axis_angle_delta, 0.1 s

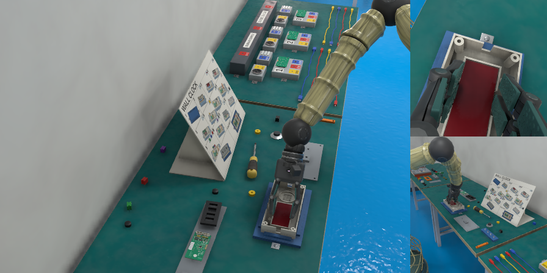R 564 -33 52, -12 56 -82, 98 21 0, 48. Base. Camera 227 1042 1105, 40 -71 -58, -87 -49 0

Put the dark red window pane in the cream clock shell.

position: 0.0 0.0 0.0; rotation: 0.08 -1.00 0.01 0.4; gripper: 3.9
